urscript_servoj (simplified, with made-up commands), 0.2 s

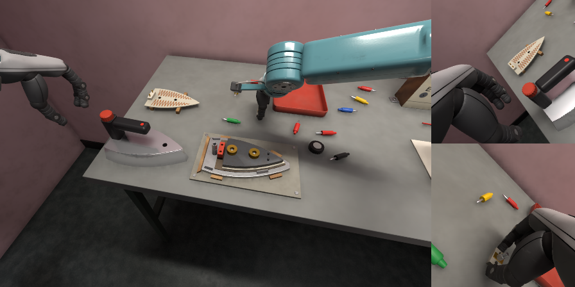R joints 119 33 -117 98 59 -66 93, 636 -182 815, 0 0 -100, 96 -28 0, 13, tips 16 27 124, 16 66 125, 6 44 63. L joints 100 63 -68 118 75 -76 34, 546 244 937, 0 0 -100, -94 35 0, 38, tips 15 -20 125, 24 -73 126, 7 -74 126. Torso joints 159. Base. Camera 212 -8 1205, 63 -7 -77, -10 -99 0
right: servoj([2.0839, 0.5680, -2.0473, 1.7128, 1.0323, -1.1555, 1.6294])
right: rq_move(221)
right: set_thumb([0.016, 0.027, 0.124])
right: set_index([0.016, 0.066, 0.125])
right: set_middle([0.006, 0.044, 0.063])
left: servoj([1.7503, 1.1001, -1.1827, 2.0590, 1.3115, -1.3210, 0.5972])
left: rq_move(153)
left: set_thumb([0.015, -0.020, 0.125])
left: set_index([0.024, -0.073, 0.126])
left: set_middle([0.007, -0.074, 0.126])
set_torso([0.159])
set_base([0.000, 0.000, 0.0000])

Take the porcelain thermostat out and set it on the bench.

right: servoj([2.0960, 0.5713, -2.0394, 1.7167, 1.0461, -1.1655, 1.6192])
right: rq_move(212)
right: set_thumb([0.016, 0.024, 0.124])
right: set_index([0.016, 0.069, 0.125])
left: set_middle([0.008, -0.074, 0.126])
